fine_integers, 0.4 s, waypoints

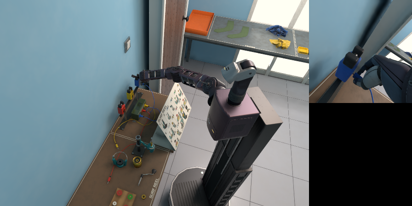R 388 -671 172, 19 -10 -98, -45 -89 0, 4, tips 14 29 104, 14 52 106, 6 38 53, -8 36 47, -18 35 43. Base. Camera 534 602 1373, -13 -65 -74, -99 17 2
38751,-67051,17200,29890,-7158,3193,360,1444,2860,10432,1381,5158,10568,557,3802,5269,-819,3563,4707,-1847,3532,4306,0,0,0

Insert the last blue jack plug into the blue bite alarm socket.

37266,-66242,17056,29766,-7608,3143,910,1361,2381,10430,1400,5466,10581,556,3702,5669,-819,3563,5007,-1747,3332,4506,-1,-1,-1
